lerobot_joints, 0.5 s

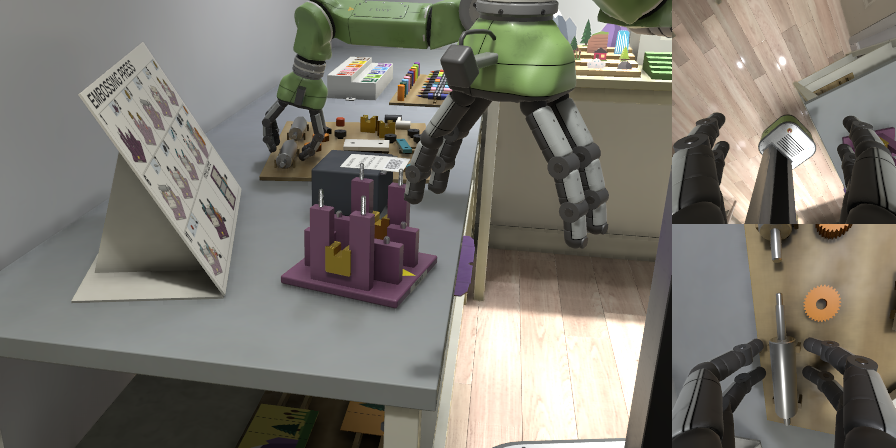R joints 22 8 30 53 153 90 -40, 568 -399 831, 24 -11 -96, -96 13 -25, 44, tips 18 -30 147, 18 30 146, -18 30 146, -18 -30 147. L joints 41 -20 81 55 115 154 -150, 384 456 1019, 0 0 -100, 72 -70 0, 126, tips 18 74 147, 18 -74 147, -18 -74 147, -18 74 147. Torso joints 798. Base. Camera 548 1036 1229, -5 -93 -36, -100 5 0
{"right_j1.pos": 22.1, "right_j2.pos": 7.9, "right_j3.pos": 29.8, "right_j4.pos": 53.0, "right_j5.pos": 152.6, "right_j6.pos": 89.9, "right_j7.pos": -40.0, "right_grip.pos": 35, "right_thumb_x.pos": 18.3, "right_thumb_y.pos": -30.2, "right_thumb_z.pos": 146.9, "right_index_x.pos": 18.4, "right_index_y.pos": 29.8, "right_index_z.pos": 146.4, "right_middle_x.pos": -18.4, "right_middle_y.pos": 29.5, "right_middle_z.pos": 146.5, "right_ring_x.pos": -18.4, "right_ring_y.pos": -30.2, "right_ring_z.pos": 146.7, "left_j1.pos": 40.6, "left_j2.pos": -20.3, "left_j3.pos": 80.5, "left_j4.pos": 54.7, "left_j5.pos": 114.8, "left_j6.pos": 153.9, "left_j7.pos": -149.9, "left_grip.pos": 100, "left_thumb_x.pos": 18.4, "left_thumb_y.pos": 74.0, "left_thumb_z.pos": 146.6, "left_index_x.pos": 18.4, "left_index_y.pos": -74.1, "left_index_z.pos": 146.5, "left_middle_x.pos": -18.4, "left_middle_y.pos": -74.1, "left_middle_z.pos": 146.5, "left_ring_x.pos": -18.4, "left_ring_y.pos": 74.1, "left_ring_z.pos": 146.5, "t1.pos": 798.3, "forward.pos": 0.0, "left.pos": 0.0, "turn_left.pos": 0.0}

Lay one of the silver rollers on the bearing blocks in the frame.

{"right_j1.pos": 22.1, "right_j2.pos": 7.8, "right_j3.pos": 29.8, "right_j4.pos": 53.1, "right_j5.pos": 152.7, "right_j6.pos": 89.8, "right_j7.pos": -39.9, "right_grip.pos": 26, "right_thumb_x.pos": 18.3, "right_thumb_y.pos": -24.2, "right_thumb_z.pos": 146.9, "right_index_x.pos": 18.4, "right_index_y.pos": 24.8, "right_index_z.pos": 146.4, "right_middle_x.pos": -18.4, "right_middle_y.pos": 24.2, "right_middle_z.pos": 146.4, "right_ring_x.pos": -18.4, "right_ring_y.pos": -25.2, "right_ring_z.pos": 146.7, "left_j1.pos": 40.6, "left_j2.pos": -20.2, "left_j3.pos": 80.5, "left_j4.pos": 54.7, "left_j5.pos": 114.8, "left_j6.pos": 153.9, "left_j7.pos": -149.9, "left_grip.pos": 100, "left_thumb_x.pos": 18.4, "left_thumb_y.pos": 74.0, "left_thumb_z.pos": 146.6, "left_index_x.pos": 18.4, "left_index_y.pos": -74.1, "left_index_z.pos": 146.5, "left_middle_x.pos": -18.4, "left_middle_y.pos": -74.1, "left_middle_z.pos": 146.5, "left_ring_x.pos": -18.4, "left_ring_y.pos": 74.1, "left_ring_z.pos": 146.5, "t1.pos": 798.3, "forward.pos": -0.1, "left.pos": 0.1, "turn_left.pos": 0.0}
